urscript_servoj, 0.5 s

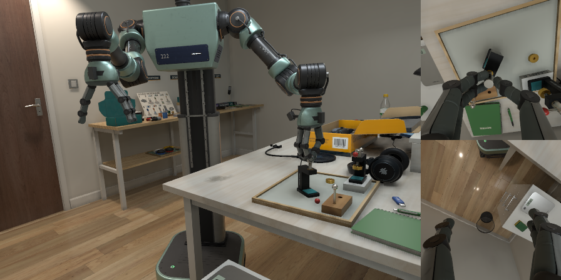R joints 48 -18 65 -13 -114 -82, 614 -86 1038, 0 0 -100, 0 100 0, 126, tips 0 -75 146, 12 74 147, -12 74 147. L joints 8 39 87 38 -96 -49, 453 470 883, 0 1 -100, -68 73 1, 6, tips 0 12 145, 12 -12 146, -12 -12 146. Torso joints 801. Base. Camera 1317 338 1108, -96 -19 -19, -18 98 -6
servoj([0.8426, -0.3206, 1.1358, -0.2328, -1.9941, -1.4247]) # right
rq_move(0) # right
set_thumb([0.000, -0.075, 0.146]) # right
set_index([0.012, 0.074, 0.147]) # right
set_middle([-0.012, 0.074, 0.147]) # right
servoj([0.1449, 0.6798, 1.5244, 0.6680, -1.6773, -0.8486]) # left
rq_move(242) # left
set_thumb([0.000, 0.012, 0.145]) # left
set_index([0.012, -0.012, 0.146]) # left
set_middle([-0.012, -0.012, 0.146]) # left
set_torso([0.801])
set_base([0.000, 0.000, 0.0000])

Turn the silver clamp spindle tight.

servoj([0.8441, -0.3206, 1.1335, -0.2325, -1.9936, -1.4240]) # right
servoj([0.1559, 0.6708, 1.5017, 0.6643, -1.6718, -1.9673]) # left
rq_move(255) # left
set_thumb([0.000, 0.000, 0.140]) # left
set_index([0.012, -0.002, 0.142]) # left
set_middle([-0.012, -0.004, 0.143]) # left
